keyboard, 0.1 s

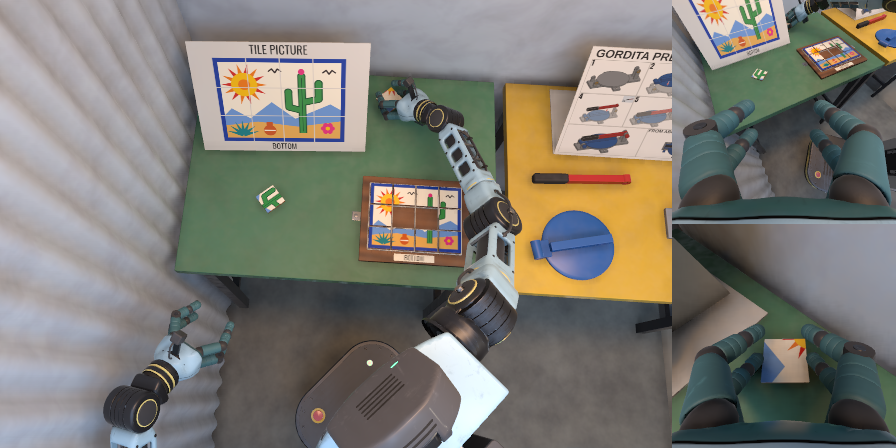R 148 1339 759, -53 56 64, 77 0 64, 37, tips 19 -27 131, 19 26 130, -19 34 131, -19 -32 131. L -240 1103 129, 42 57 70, 86 0 -51, 61, tips 19 39 131, 19 -38 131, -19 -39 131, -19 39 131. Base. Camera 1368, 0 96 29, 100 0 0

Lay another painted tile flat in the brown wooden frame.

R> d1 r7 s19 q3
